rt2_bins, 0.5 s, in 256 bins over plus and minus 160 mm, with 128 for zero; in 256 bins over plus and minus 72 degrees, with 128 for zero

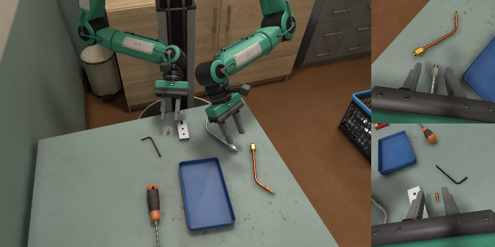R 491 -78 856, 80 -17 -57, -21 -98 0, 34. L 598 119 863, 45 33 -83, 60 -80 0, 46. Camera 1122 -90 1505, -68 7 -73, 11 99 -1

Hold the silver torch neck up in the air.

0 137 124 110 127 128 127 215 132 125 110 128 127 130 181
